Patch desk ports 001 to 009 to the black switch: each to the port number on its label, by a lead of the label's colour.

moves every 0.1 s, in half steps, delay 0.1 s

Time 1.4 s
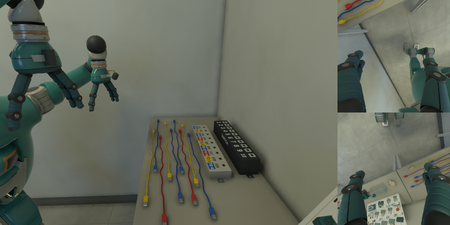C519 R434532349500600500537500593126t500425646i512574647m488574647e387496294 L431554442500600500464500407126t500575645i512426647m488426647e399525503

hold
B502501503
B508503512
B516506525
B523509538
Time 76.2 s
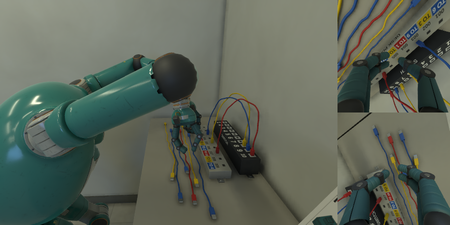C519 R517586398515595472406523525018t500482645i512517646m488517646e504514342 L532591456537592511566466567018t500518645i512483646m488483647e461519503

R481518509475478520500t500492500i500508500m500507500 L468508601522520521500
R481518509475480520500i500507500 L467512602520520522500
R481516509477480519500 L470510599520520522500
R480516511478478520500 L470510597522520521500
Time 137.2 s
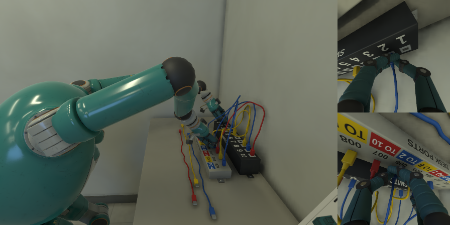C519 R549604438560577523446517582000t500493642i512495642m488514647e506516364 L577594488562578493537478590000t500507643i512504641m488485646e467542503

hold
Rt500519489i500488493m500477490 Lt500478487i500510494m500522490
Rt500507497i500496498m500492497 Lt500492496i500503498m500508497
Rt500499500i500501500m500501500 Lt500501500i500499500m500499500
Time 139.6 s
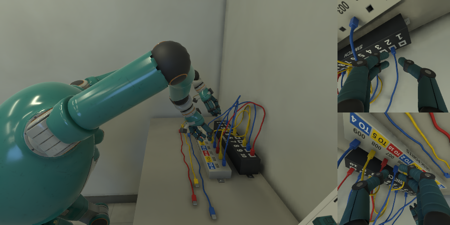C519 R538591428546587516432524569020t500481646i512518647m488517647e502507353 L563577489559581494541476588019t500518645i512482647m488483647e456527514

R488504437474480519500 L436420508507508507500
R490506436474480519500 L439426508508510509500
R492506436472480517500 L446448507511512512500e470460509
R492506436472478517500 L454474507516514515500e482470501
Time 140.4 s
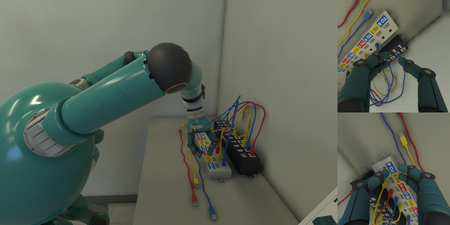C519 R533594402522597491410524536019t500481646i512518647m488517647e502509341 L542565492542591502562470572019t500518645i512483647m488483647e447516518

R492506450474480519500e503506500 L474544508522520521500
R490504460474480519500 L473542506523522522500
R491504470472480517500 L473542506523522522500
R491506476472480517500t500496500i500504500m500504500 L473542506525522521500
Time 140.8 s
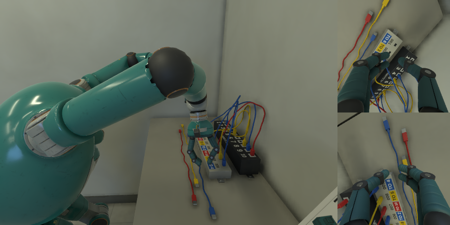C519 R531595391512596474403516518019t500481646i512518647m488517647e502511339 L536574494528595511577470556019t500518645i512483647m488483647e450517516

R489506480474478519500t500493500i500507500m500507500 L474544505523520519500
R489506480474480519500 L474542505522520521500
R491506481474480516500 L479536503523522522500
R491506481474480516500 L481530504523522522500
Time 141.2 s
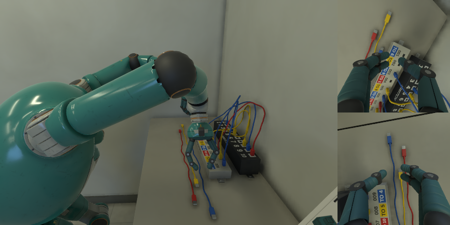C519 R529596386504590457400505500031t500475646i512524647m488523647e504513345 L530583495516596524589475538019t500518645i512483647m488483647e453518513

R491506478474480519500 L484524501522522521500
R491506478474480519500e505506531 L486520500522520521500t500504501i500495500m500496500
R489506480475480518500e503504533 L487520501525520521500t500507501i500493500m500493500
R489504480475478518500 L487518501525522521500t500507500
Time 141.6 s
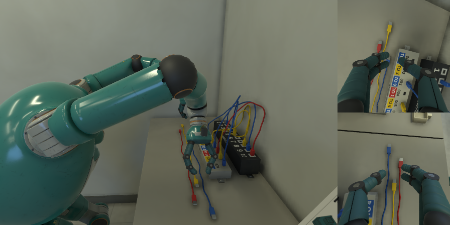C519 R527597381501579439402489484033t500474646i512525647m488524647e506515354 L526588496505591541598487518025t500521646i512480647m488480647e459520506

R491506478472480517500 L487520501522522521500
R491510481474480516500 L487520501522522521500
R492514486478482515500 L487520501523522522500
R495518488481486512500 L486520500523522522500
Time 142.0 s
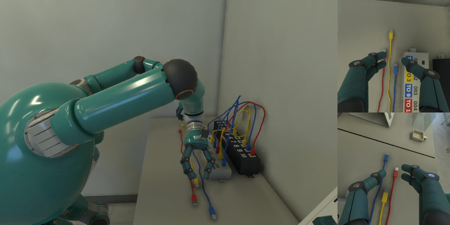C519 R525599376502567425408473473033t500474646i512525647m488524647e507518360 L523592496498583555600502500033t500526645i512476647m488476647e463522501

R497518494487490509500 L486522500523520519500
R497516497493494507500 L486522500523520519500
L487520501522522521500e515504469
L487520501522522521500e515506469
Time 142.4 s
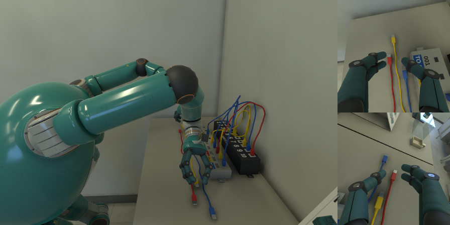C519 R524602375503561421411466470033t500474646i512525647m488524647e508521363 L520596497496572569597519486033t500526645i512476647m488476647e466524495

L489524500519518518500
R500502500 L492528500516514515500
L496522501512510510500
L499516501507506507500
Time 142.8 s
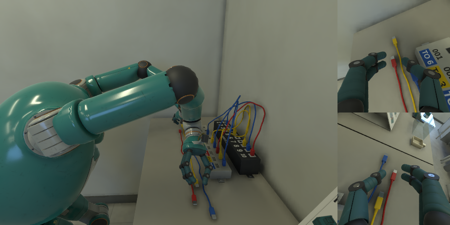C519 R524602375503562421411466470033t500474646i512525647m488524647e508521363 L519600497497563578593531479033t500526645i512476647m488476647e469526491

L500510500
L500504500500502500500
hold
hold
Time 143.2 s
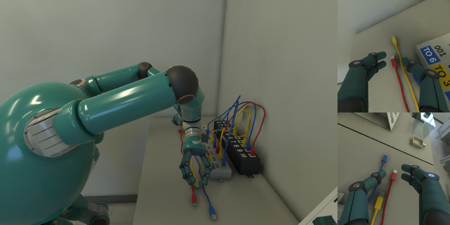C519 R524602375503562421411466470033t500474646i512525647m488524647e508521363 L519602497497561579592533477033t500526645i512476647m488476647e470528490

R500504500t500505500i500496500m500495500 L497504514500498500500t500496500i500505500m500504500
R499508499t500506500i500495500m500494500 L492510529i500506500m500505500
R496512498499502499500t500506500i500495500 L486518543500498500500t500496500m500505500
R493516496499504499500t500501500i500498500m500499500 L484520548t500496500i500504500m500504500
